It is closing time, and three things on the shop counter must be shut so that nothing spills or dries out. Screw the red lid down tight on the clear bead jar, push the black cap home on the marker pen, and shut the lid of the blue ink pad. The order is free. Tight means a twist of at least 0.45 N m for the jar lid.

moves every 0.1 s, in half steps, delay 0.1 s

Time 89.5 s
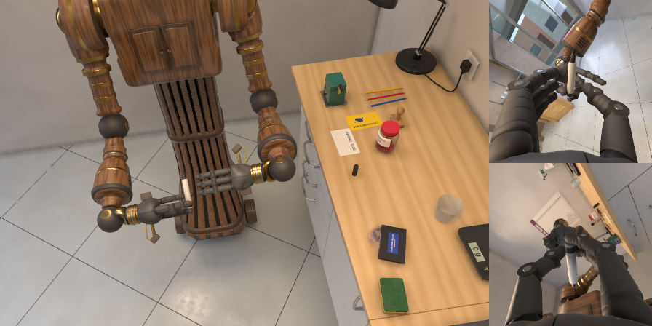C551 R440750413599495517494581559011t500485644i523501643m500514647r477580645e371741488 L454740423402517494510580559045t500532648i523469649m500469649r477465650e500742511

Lt500530496i500471495m500470495r500454479
Lm500485496r500477485
Rt500507497m500487495r500499500 Lt500511497i500494498r500489492
hold
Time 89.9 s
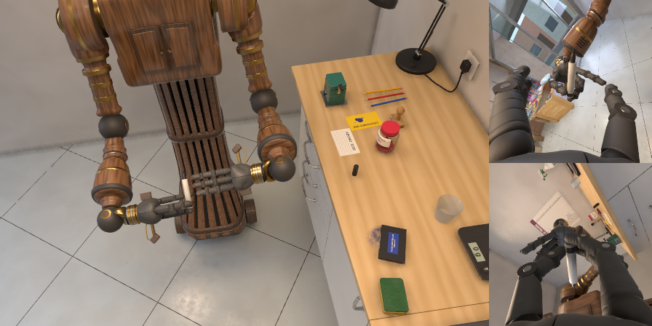C551 R440750413599495517494581559011t500485644i523501643m500514647r477580645e371741488 L454740423402517494510580559124t500569647i523429647m500428647r477402633e500742511

L503498501t500500499i500504500m500503500
L511498503499500498500t500490499i500512500m500511500
L527498504497500497500m500511500
L547498508493502490500t500491499i500510499m500510499
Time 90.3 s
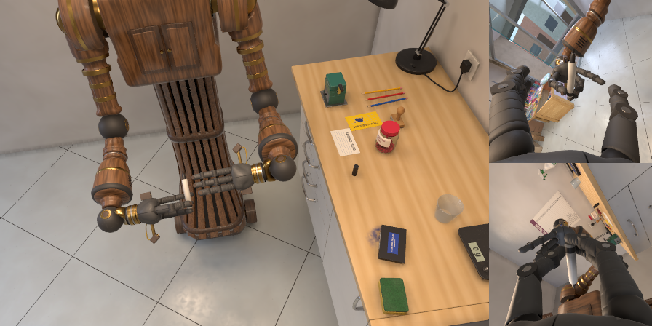C551 R439750413599495517494581559011t500484644i523501643m500514647r477578645e371741488 L455740424402518494511580559122t500571646i523432647m500431647r477397629e501742511

L566502515488504481500t500492499i500511499m500510499
L582508520480508471500t500493500i500511500m500511500
L592512525474512464500t500494500i500512500m500512500
L593514527473516460500t500493500i500513500m500512500
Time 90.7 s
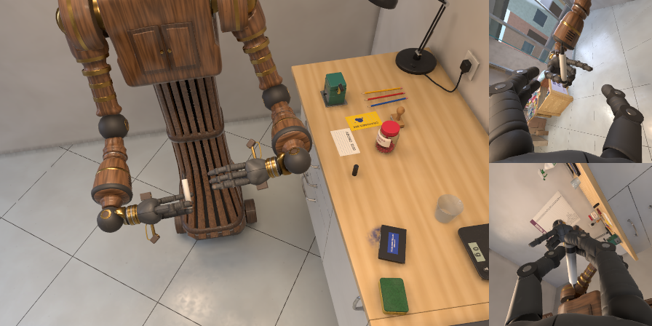C551 R440750413599495517494581559011t500484644i523501643m500514647r477578645e371741488 L469741426405531495524583551097t500560645i523446646m500445647r477397629e513739513

L591518530473518456500t500493500i500512500m500512500
R500500500498502501500 L593520529475520455500t500492499i500512500m500512500
R497500497496504499500 L594520531478524457500t500491499i500512500m500512500
R493500492492514501500 L596520530480526456500t500490500i500511500m500512500
